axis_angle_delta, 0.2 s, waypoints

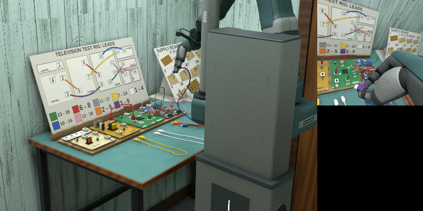R 139 491 292, -26 21 -94, 59 81 1, 1, tips 17 35 125, 16 58 126, 7 45 63. Base. Camera -1112 -671 698, 67 67 -31, 71 -70 0

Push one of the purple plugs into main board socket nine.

position: 4.0 0.6 4.1; rotation: -0.44 -0.68 0.58 10.6; gripper: 0.0; thumb: 0.1 1.8 -0.6; index: 0.3 -1.8 -0.7; middle: 0.0 0.1 -0.1
base: 0.0 0.0 0.0
